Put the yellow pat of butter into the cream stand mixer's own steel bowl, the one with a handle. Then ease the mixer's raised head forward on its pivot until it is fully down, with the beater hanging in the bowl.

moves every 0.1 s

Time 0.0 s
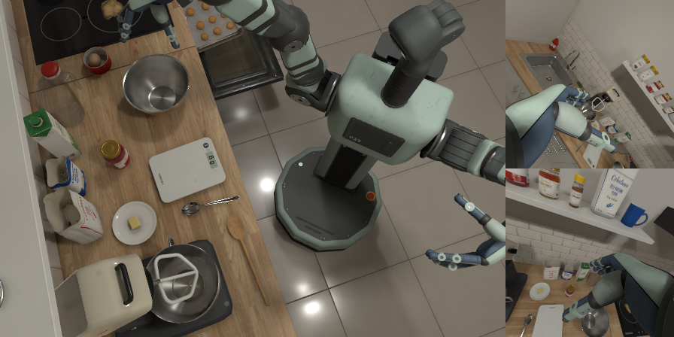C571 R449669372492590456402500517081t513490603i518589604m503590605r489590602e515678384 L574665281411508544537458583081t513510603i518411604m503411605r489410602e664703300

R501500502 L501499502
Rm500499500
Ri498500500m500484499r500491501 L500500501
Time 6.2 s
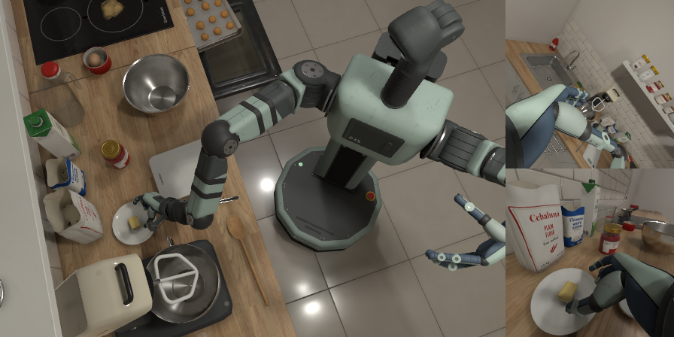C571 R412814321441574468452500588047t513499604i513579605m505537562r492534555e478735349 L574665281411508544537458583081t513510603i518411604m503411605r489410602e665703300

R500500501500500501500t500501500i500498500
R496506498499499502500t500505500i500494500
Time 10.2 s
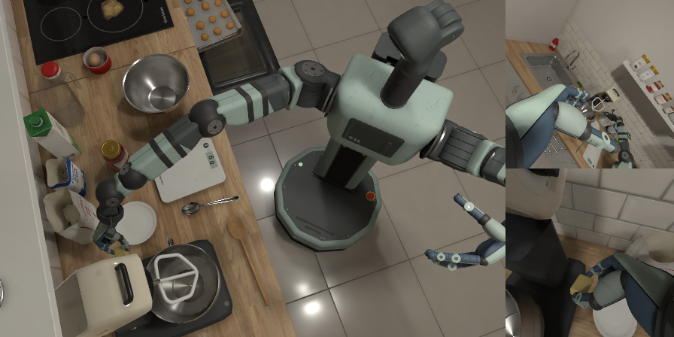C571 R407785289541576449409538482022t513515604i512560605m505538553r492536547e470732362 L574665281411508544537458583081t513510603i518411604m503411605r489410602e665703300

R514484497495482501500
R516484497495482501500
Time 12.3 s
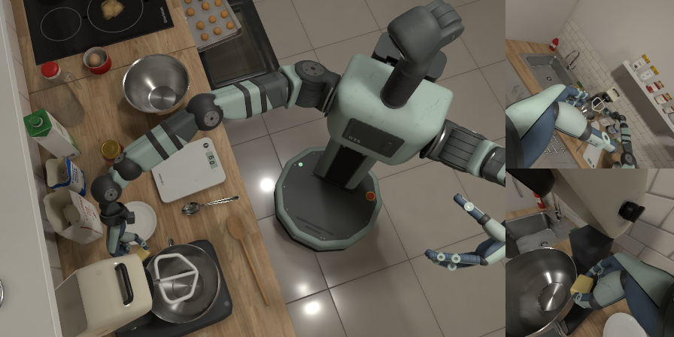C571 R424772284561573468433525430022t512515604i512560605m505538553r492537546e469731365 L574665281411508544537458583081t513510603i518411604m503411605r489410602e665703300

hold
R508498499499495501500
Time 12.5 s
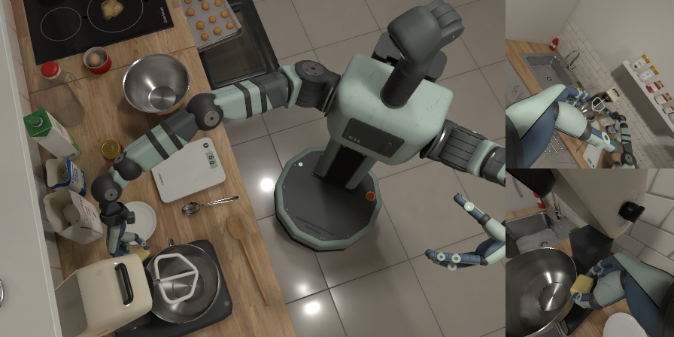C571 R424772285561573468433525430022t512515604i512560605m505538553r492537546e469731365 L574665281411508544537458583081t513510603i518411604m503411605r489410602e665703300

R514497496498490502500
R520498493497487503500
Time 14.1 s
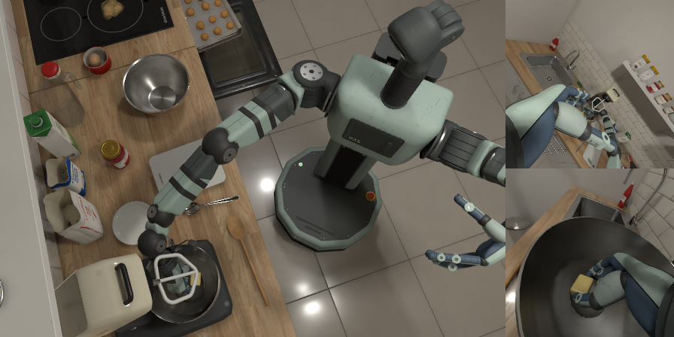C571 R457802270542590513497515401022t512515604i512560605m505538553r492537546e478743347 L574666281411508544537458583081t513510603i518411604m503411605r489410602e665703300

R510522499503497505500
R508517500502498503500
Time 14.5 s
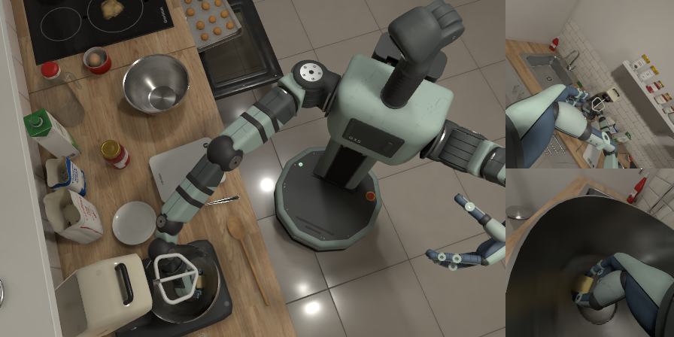C571 R459810269536592517500519402022t512515604i512560605m505538553r492537546e480747344 L574665281411508544537458583081t513510603i518411604m503411605r489410602e665703300

hold
R503503502500500500500
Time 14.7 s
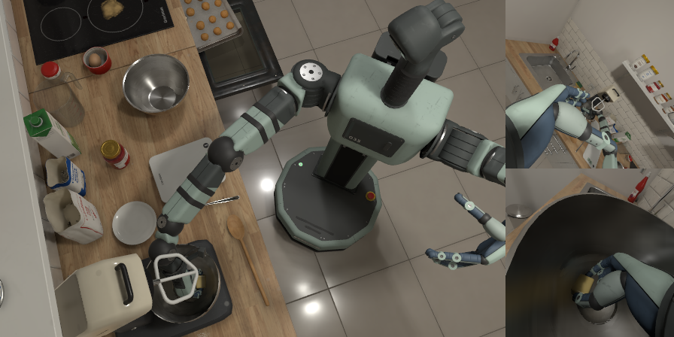C571 R459810269536592518500519402021t512515604i512560605m505538553r492537546e481747343 L574665281411508544537458583081t513510603i518411604m503411605r489410602e665703300

hold
hold
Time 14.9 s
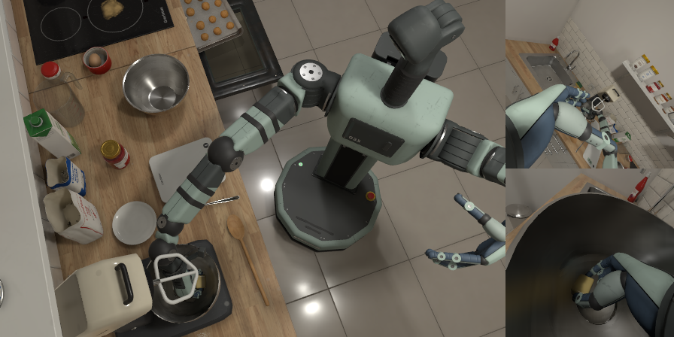C571 R459810269536592518500519402022t512515604i512559605m505538553r492537546e481747344 L574665281411508544537458583081t513510603i518411604m503411605r489410602e665703300

R502503501t501510499i501492499
R501503500t500503500i500497500
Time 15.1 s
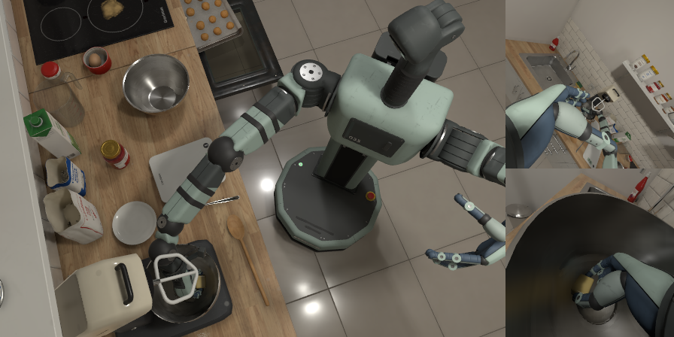C571 R459810269536592518500519402022t512514604i512559605m505538553r492537546e481748343 L574665281411508544537458583081t513510603i518411604m503411605r489410602e665703300

R500503500t500499500i500501500
hold
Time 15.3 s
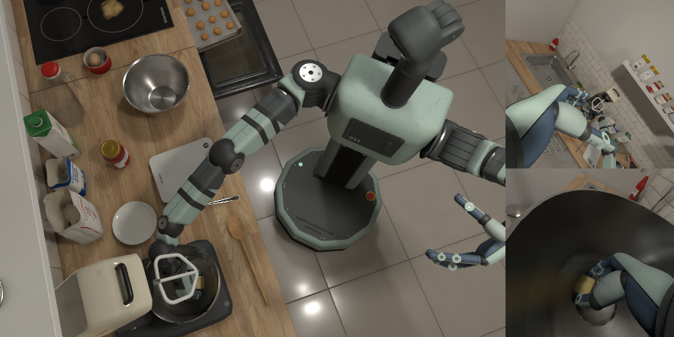C571 R459811269536592518500519402024t511513605i512560605m505538553r492537546e481750343 L574666281411508544537458583081t513510603i518411604m503411605r489410602e665703300

R501499501i500501500
R502498502t501500500i500501500
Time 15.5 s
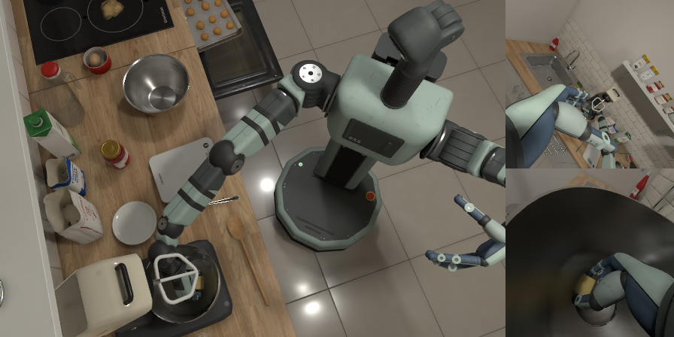C571 R458811268536592518500519402025t511512604i512562605m505538553r492537546e481751343 L574666281411508544537458583081t513510603i518411604m503411605r489410602e665703300

Rt500498500i500503500
R501496502t500494500i500508500m500499503r500499503
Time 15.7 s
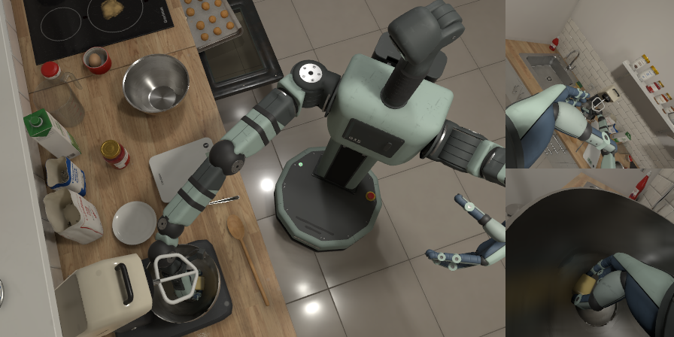C571 R459811268536592518500519402026t512512604i512563605m505538553r492537546e481751343 L574665281411508544537458583081t513510603i518411604m503411605r489410602e665703300

R498489501498499499500t501495500i501508500m500500505r500498505
R496481501495497498500t501498500m500500505r500498506
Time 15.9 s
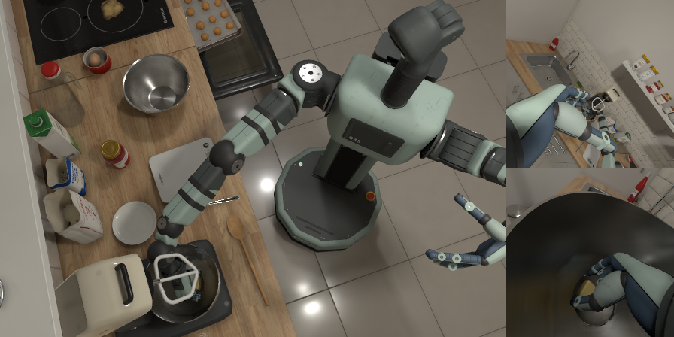C571 R458809268536592517501518402033t512508604i512569605m505537555r492535549e481751343 L574665281411508544537458583081t513510603i518411604m503411605r489410602e665703300

R493474505492496498500m500500505r500499505
R491466509490496497500m500500504r500499504
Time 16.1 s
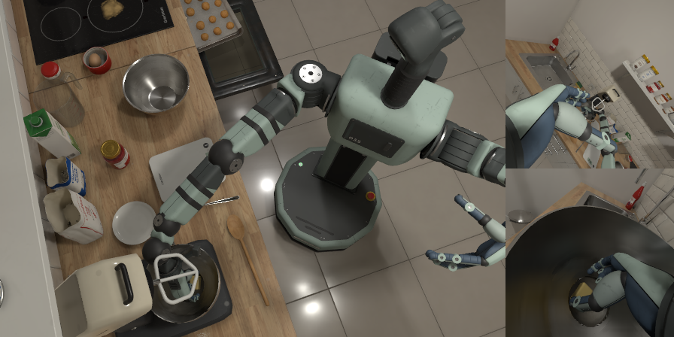C571 R457805268537592514504513401034t512508604i513571605m505537558r492534553e480750344 L574666281411508544537458583081t513510603i518411604m503411605r489410602e665703300

R489459513488495496500m500499504
R488456515487494496500
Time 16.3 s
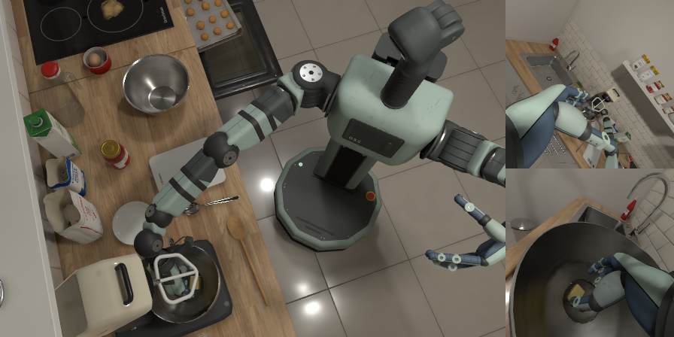C571 R454796270539592507508504400034t512508604i513571605m505537561r492534555e477747348 L574665281411508544537458583081t513510603i518411604m503411605r489410602e665703300

R486456517485495495500e487497517
R485457520484495494500
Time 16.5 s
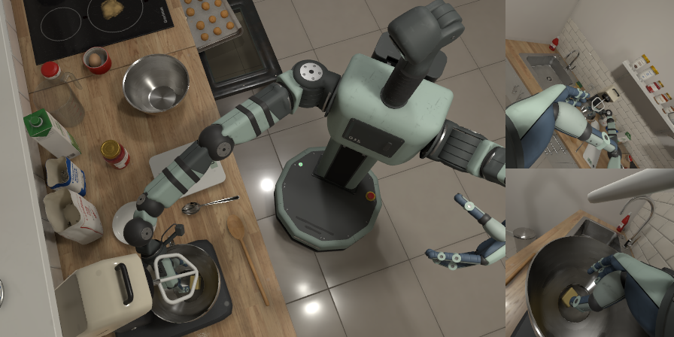C571 R451787273542591499512493401033t512508604i513571605m505536562r492534555e474745352 L574665281411508544537458583081t513510603i518411604m503411605r489410602e665703300

R485464524484495494500
R485468528484495493500
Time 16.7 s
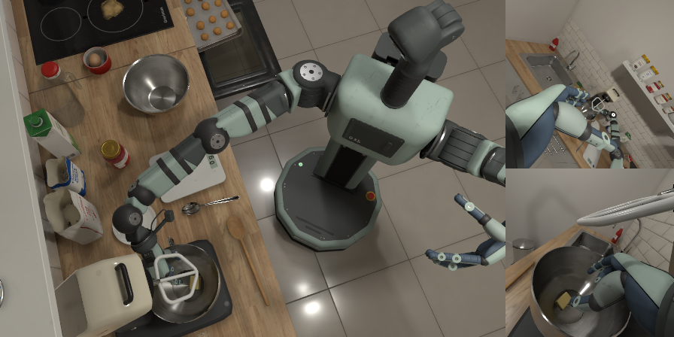C571 R448779277546588490515481403033t512508604i513571605m505536562r492534555e471745356 L574665281411508544537458583081t513510603i518411604m503411605r489410602e665703300

R484474532484495493500
R484479535484495493500
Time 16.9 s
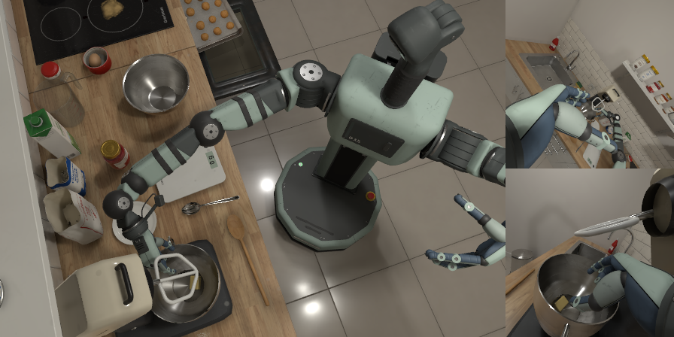C571 R444773283551584482517469406033t512508604i513571605m505536562r492534555e468746362 L574665281411508544537458583081t513510603i518411604m503411605r489410602e665703300

R484483536484496492500
R485485537484497491500
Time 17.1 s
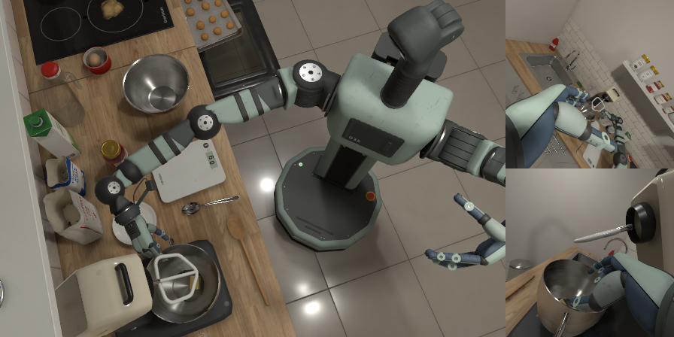C571 R440769290556579474518457411033t512508604i513571605m505536562r492534555e466748367 L574665281411508544537458583081t513510603i518411604m503411605r489410602e665703300

R487488536484498491500
R489489536484499491500
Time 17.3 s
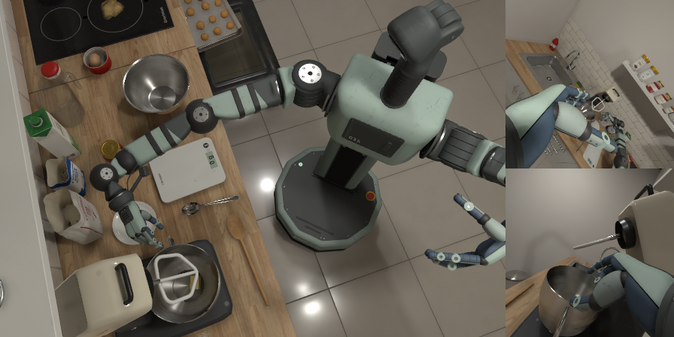C571 R437767297561571466517446417033t512508604i513571605m505536562r492534555e464751373 L574665281411508544537458583081t513510603i518411604m503411605r489410602e665703300

R490490535483502492500
R492491534483504492500
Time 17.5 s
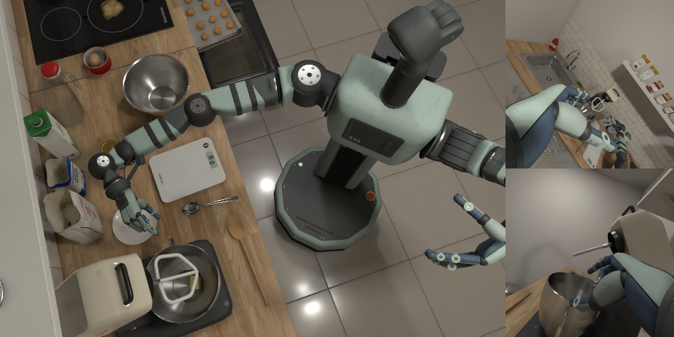C571 R435765304565563457512436424033t512508604i513571605m505536562r492534555e462754380 L574665281411508544537458583081t513510603i518411604m503411605r489410602e665703300

R495490531484507493500
R497487528486510494500
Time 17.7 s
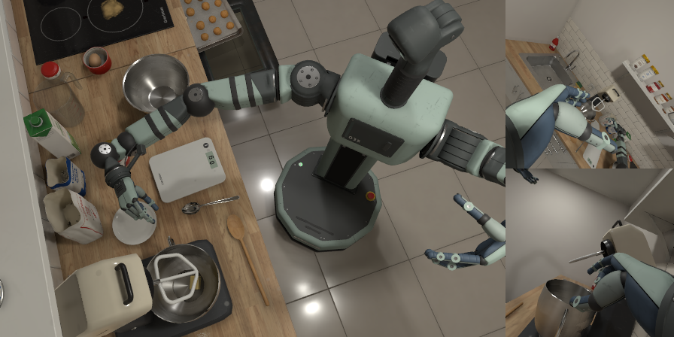C571 R433763310566554447506427432033t512508604i513571605m505536562r492534555e461757389 L574665281411508544537458583081t513510603i518411604m503411605r489410602e665703300

R501484522488512495500
R504481517490514497500
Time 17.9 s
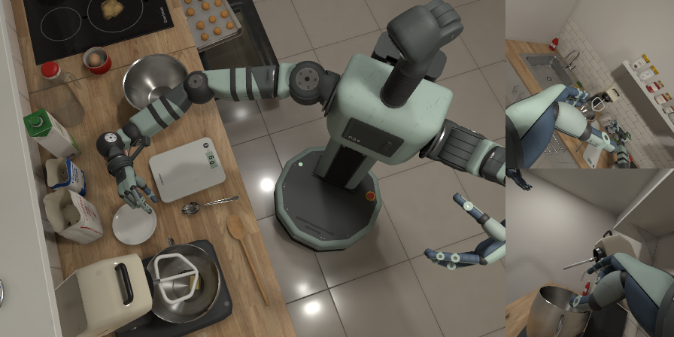C571 R433759315562547437497421439033t512508604i513571605m505536562r492534555e461757399 L574665281411508544537458583081t513510603i518411604m503411605r489410602e665703300

R506479510492516498500
R506477505494518499500
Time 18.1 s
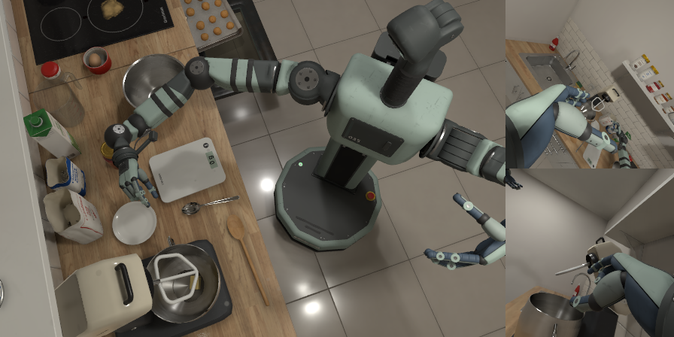C571 R433755317555542428489418444033t512508604i513571605m505536562r492534555e462754409 L574665281411508544537458583081t513510603i518411604m503411605r489410602e665703300

R508477498498519501500
R509475492501519503500
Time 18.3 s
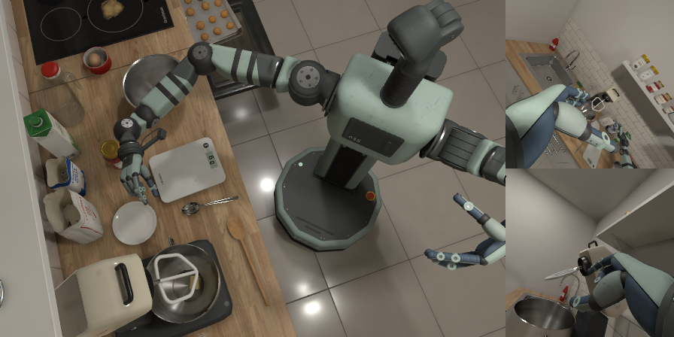C571 R434750316545540420482416448033t512508604i513571605m505536562r492534555e464750418 L574665281411508544537458583081t513510603i518411604m503411605r489410602e665703300

R509474487502518505500
R509471482503518506500
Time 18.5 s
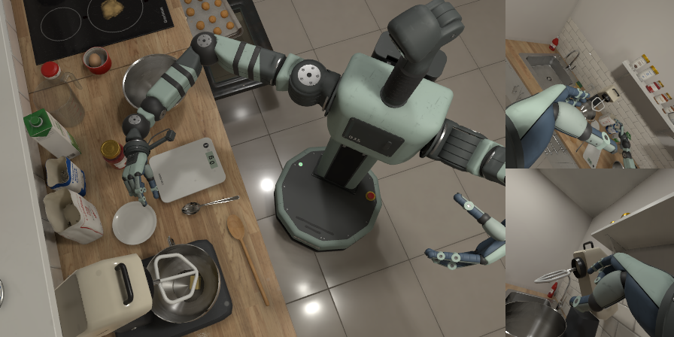C571 R435745314533542415478416450033t512508604i513571605m505536562r492534555e466749423 L574665282411508544537458583081t513510603i518411604m503411605r489410602e664703300

R509469478504518506500
R509467476504518506500
